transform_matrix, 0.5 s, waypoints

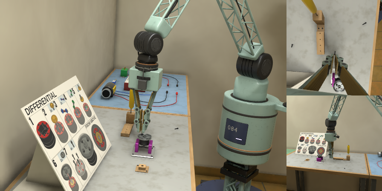R 772 -117 57, 0 0 -100, -46 89 0, 5. Base. Camera 1839 758 584, -74 -61 -28, -65 76 7
matrix: -0.886 -0.463 0.004 0.772 -0.463 0.886 -0.001 -0.117 -0.003 -0.003 -1.000 0.057; gripper: 0.005
base: 0.000 0.000 0.000

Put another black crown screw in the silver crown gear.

matrix: -0.555 -0.830 -0.056 0.778 -0.820 0.558 -0.127 -0.106 0.136 -0.024 -0.990 0.091; gripper: 0.000
